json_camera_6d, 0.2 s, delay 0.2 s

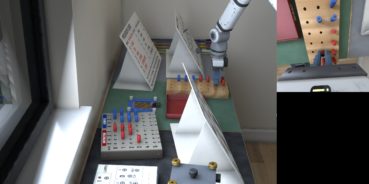R 355 -50 2017, 0 90 44, 10 -43 90, 12. Base. Camera 880, 0 -90 -43
{"arm": {"position": [0.355, -0.050, 2.017], "rotation": [-0.995, -0.041, 0.092, 0.100, -0.434, 0.895], "gripper": 0.012}, "base": [0.000, 0.000, 0.000]}

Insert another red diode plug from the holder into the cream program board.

{"arm": {"position": [0.355, -0.073, 2.007], "rotation": [-0.995, -0.041, 0.091, 0.100, -0.434, 0.895], "gripper": 0.000}, "base": [0.000, 0.000, 0.000]}
